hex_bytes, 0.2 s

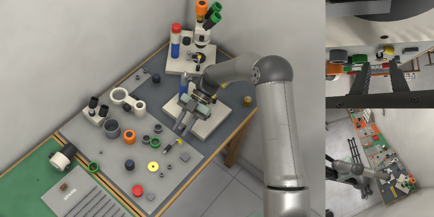R 68 1075 637, -51 56 -65, 79 0 -62, 29. Base. Camera 1118, 1 83 56, 100 -1 0

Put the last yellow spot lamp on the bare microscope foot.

7B37FE8BD8128037FDBB5800800800
